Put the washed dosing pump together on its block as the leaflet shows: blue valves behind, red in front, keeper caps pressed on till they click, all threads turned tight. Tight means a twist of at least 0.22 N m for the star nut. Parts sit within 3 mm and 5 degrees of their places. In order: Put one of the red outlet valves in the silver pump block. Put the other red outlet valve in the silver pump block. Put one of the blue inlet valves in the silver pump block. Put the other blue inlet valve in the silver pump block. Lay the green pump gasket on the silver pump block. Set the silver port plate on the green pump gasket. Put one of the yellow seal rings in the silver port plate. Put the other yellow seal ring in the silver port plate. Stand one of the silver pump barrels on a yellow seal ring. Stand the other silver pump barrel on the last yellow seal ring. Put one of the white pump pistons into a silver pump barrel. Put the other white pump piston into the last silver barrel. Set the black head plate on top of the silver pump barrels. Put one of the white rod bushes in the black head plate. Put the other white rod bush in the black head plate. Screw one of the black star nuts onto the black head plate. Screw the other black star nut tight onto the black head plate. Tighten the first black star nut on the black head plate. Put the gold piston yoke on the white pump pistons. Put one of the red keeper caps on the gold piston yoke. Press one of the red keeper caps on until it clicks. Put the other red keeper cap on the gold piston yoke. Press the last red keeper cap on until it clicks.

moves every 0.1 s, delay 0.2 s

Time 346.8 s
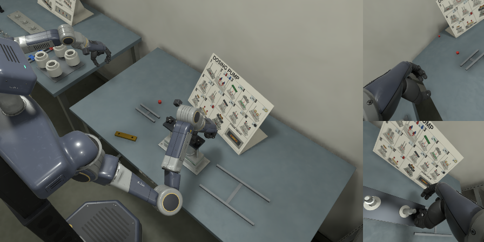C552 R520764436488599491582515556061t514506624i524582625m507582625r490540566l479539560e485744358 L403750538500600500420500439032t515477624i523430625m506429625r490460566l479461559e306701504

Rt507517499
Rt507518499
hold
Rt504512500i500498500m500497500
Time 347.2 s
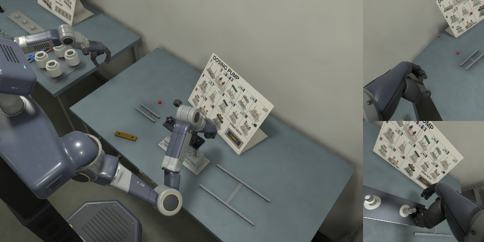C552 R520764436488599491582515556059t515508624i524582625m507582625r490540566l479539560e485744358 L403750538500600500420500439032t515477624i523430625m506429625r490460566l479461559e306701504

R499497501502501498500t500504500i500495500m500495500
R498494498503501496500t499501500m500495500
R494490493504500494500i501500500m500499500
R491486488505500493500t500507500i500499500m500499499r500500499l500500499
